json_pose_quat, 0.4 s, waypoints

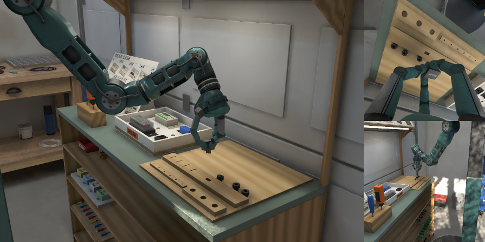R 467 -286 985, 0 0 -100, 0 100 0, 14, tips 0 -3 150, 18 11 151, -19 11 151. Base. Camera -148 -1057 1389, 52 79 -32, 83 -56 -1
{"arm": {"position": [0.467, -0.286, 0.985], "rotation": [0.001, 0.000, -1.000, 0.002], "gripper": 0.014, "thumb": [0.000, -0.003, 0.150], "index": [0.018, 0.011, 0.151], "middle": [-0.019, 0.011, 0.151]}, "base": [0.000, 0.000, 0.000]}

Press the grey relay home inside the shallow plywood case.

{"arm": {"position": [0.471, -0.280, 0.988], "gripper": 0.000, "thumb": [0.000, 0.003, 0.146], "index": [-0.001, 0.002, 0.141], "middle": [0.000, 0.002, 0.141]}}
